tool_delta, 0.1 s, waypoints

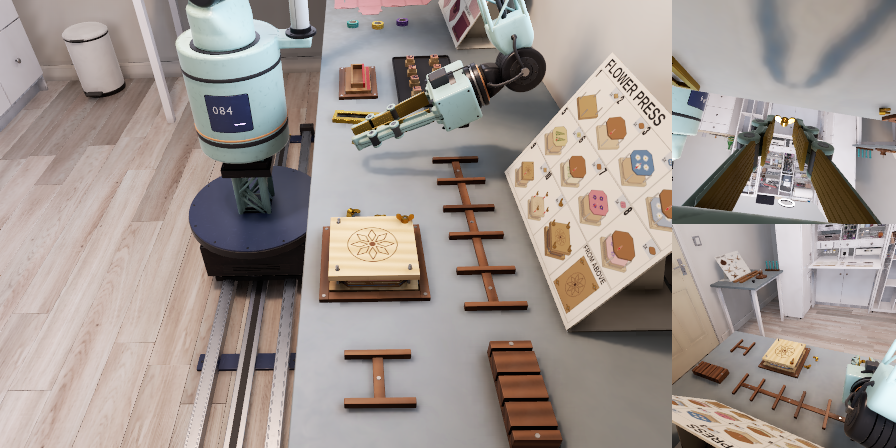R 36 600 986, -91 42 0, 1 2 -100, 31. Base. Camera 674, -3 65 76, 100 4 0

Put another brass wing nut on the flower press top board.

R478505491502506497494 B500500500
